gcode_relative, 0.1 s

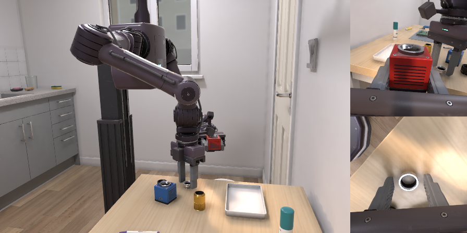R 339 -439 819, 0 0 -100, 77 -63 0, 46. L 403 -284 882, 27 -96 0, -96 -27 0, 45. Camera 507 -1215 1187, -25 95 -20, 97 25 -3

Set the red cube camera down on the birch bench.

T1 G91 G1 X0.1 Y0.1 Z3.9
T2 G91 G1 X0.0 Y0.0 Z0.0 A0.0 B0.0 C0.0 S34.7
